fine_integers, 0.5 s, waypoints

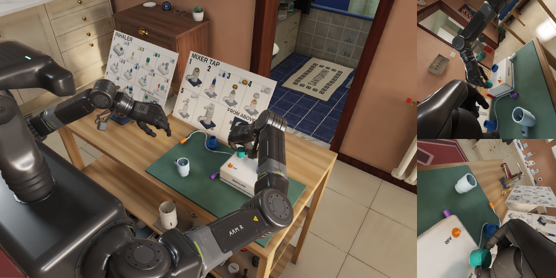R 614 -43 109, 30 5 -95, -17 99 0, 14, tips 15 25 124, 15 65 125, 7 45 63, -10 42 56, -22 42 51. L 433 163 202, 34 -11 -93, -39 88 -25, 24, tips 15 -20 124, 15 -74 125, 6 -44 74, -10 -40 66, -22 -39 60. Base. Camera -96 -452 883, 59 46 -66, 61 -79 -1
61446,-4263,10865,-2428,28215,381,1446,1512,2543,12428,1503,6457,12498,652,4522,6263,-1023,4192,5628,-2156,4174,5106,43348,16328,20217,-6327,27406,-2706,2446,1464,-1956,12421,1524,-7437,12539,602,-4368,7393,-987,-4042,6601,-2169,-3938,5976,0,0,0

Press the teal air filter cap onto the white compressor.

61432,-4285,9384,-2422,28076,346,0,1991,6272,10913,2146,3054,10816,651,4526,6257,-955,4134,5682,-2086,4150,5106,43361,16378,20206,-6320,27396,-2696,2450,1475,-2031,12420,1478,-7392,12533,608,-4330,7414,-988,-4047,6608,-2154,-3959,5962,-4,15,1
